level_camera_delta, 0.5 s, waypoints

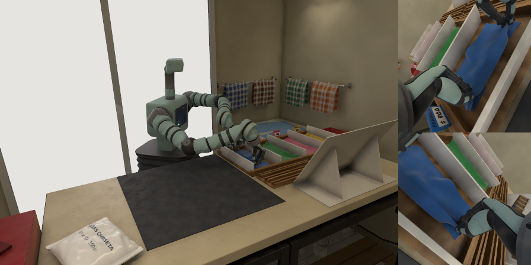R 259 563 1216, -15 98 -8, 89 17 42, 0, tips 12 29 105, 18 39 104, 3 36 104. L 178 564 1378, -19 98 -3, -97 -19 -13, 0, tips 13 -28 104, 18 -38 104, 3 -36 105. Base. Camera 589, -2 31 95, 100 5 0

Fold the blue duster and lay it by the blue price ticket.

R493499496500500500501t502510496i500501499m500506500 L494498497500500500501t501491497i500499499m500495499 B500500500
